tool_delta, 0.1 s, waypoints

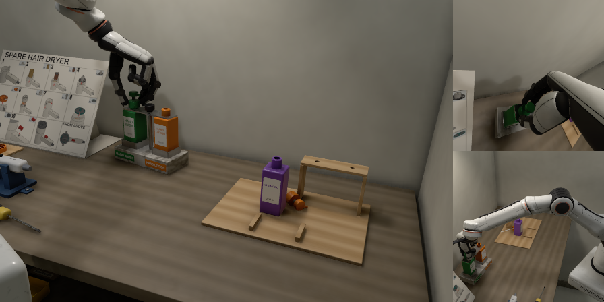R -254 303 1131, 0 100 -1, 92 1 39, 28, tips 21 41 177, 34 90 179, 9 91 178, -14 61 79, -31 59 72. Base. Camera 1306, 1 37 93, 100 -4 0

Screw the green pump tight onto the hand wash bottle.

R500499495500501460511t500493499i499508499m500506500r500497504l500499502 B500500500
